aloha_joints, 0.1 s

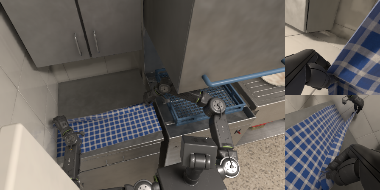R joints 108 16 -85 74 110 -68 -32, 558 49 205, 24 -7 -97, 5 100 -6, 0, tips 12 36 104, 18 43 106, 4 43 106, -11 38 102, -23 39 92. L joints 107 91 -100 99 8 -35 60, 568 592 216, 63 55 -55, -65 -1 -76, 0, tips 13 -38 104, 18 -43 106, 4 -36 104, -11 -38 102, -23 -40 92. Torso joints 562. Camera -178 266 1188, 63 -15 -76, -25 -97 -1
[1.867, 1.581, -1.751, 1.729, 0.137, -0.617, 1.039, 0.00, 0.013, -0.038, 0.104, 0.018, -0.043, 0.106, 0.004, -0.036, 0.104, -0.011, -0.038, 0.102, -0.023, -0.040, 0.092, 1.892, 0.280, -1.487, 1.286, 1.913, -1.194, -0.565, 0.00, 0.012, 0.036, 0.104, 0.018, 0.043, 0.106, 0.004, 0.043, 0.106, -0.011, 0.038, 0.102, -0.023, 0.039, 0.092, 0.562]

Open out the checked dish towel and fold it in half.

[1.853, 1.747, -1.750, 1.891, 0.151, -0.620, 0.980, 0.00, 0.020, -0.077, 0.076, 0.015, -0.017, 0.092, 0.005, -0.026, 0.098, -0.011, -0.038, 0.102, -0.023, -0.040, 0.092, 1.866, 0.350, -1.496, 1.420, 1.970, -1.156, -0.472, 0.00, 0.019, 0.074, 0.077, 0.015, 0.019, 0.092, 0.004, 0.030, 0.098, -0.011, 0.039, 0.102, -0.023, 0.040, 0.092, 0.562]
